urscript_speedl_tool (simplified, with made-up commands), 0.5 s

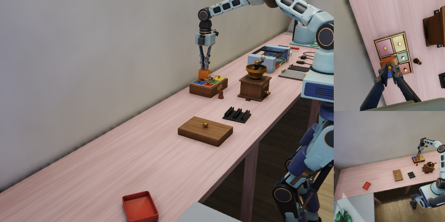R 194 589 1817, 0 100 0, 81 0 -59, 12. Base. Camera 1504, -1 43 90, 100 3 0

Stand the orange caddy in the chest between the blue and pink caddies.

speedl(in_tool([0.000, -0.001, 0.078, 0.00, 0.00, 0.00]), a=5)
rq_move(255)
set_base([0.000, 0.000, 0.000])
